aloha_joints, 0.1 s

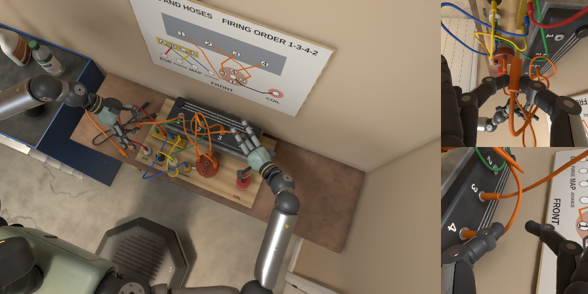R joints 51 68 -40 84 -49 34 55, 661 -329 240, 51 79 -34, 19 29 94, 26, tips 0 -22 145, 23 103 129, 0 21 147, -23 100 131. L joints 93 39 -71 101 -70 16 -21, 565 24 278, 12 -63 -77, 99 5 11, 7, tips 0 13 143, 23 -87 142, 0 -11 146, -23 -78 145. Torso joints 702. Base. Camera 308 -400 1309, 27 11 -96, 38 -93 0
[1.618, 0.687, -1.244, 1.764, -1.227, 0.279, -0.358, 0.05, 0.000, 0.013, 0.143, 0.023, -0.087, 0.142, 0.000, -0.011, 0.146, -0.023, -0.078, 0.145, 0.894, 1.181, -0.704, 1.466, -0.854, 0.594, 0.953, 0.20, 0.000, -0.022, 0.145, 0.023, 0.103, 0.129, 0.000, 0.021, 0.147, -0.023, 0.100, 0.131, 0.702, 0.000, 0.000, 0.000]

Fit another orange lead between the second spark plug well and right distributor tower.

[1.617, 0.687, -1.244, 1.763, -1.226, 0.280, -0.360, 0.00, 0.000, -0.022, 0.121, 0.023, -0.089, 0.140, 0.000, 0.041, 0.090, -0.023, -0.078, 0.145, 0.901, 1.160, -0.711, 1.462, -0.853, 0.576, 0.951, 0.20, 0.000, -0.023, 0.145, 0.023, 0.102, 0.129, 0.000, 0.021, 0.147, -0.023, 0.103, 0.128, 0.702, 0.000, 0.000, 0.000]
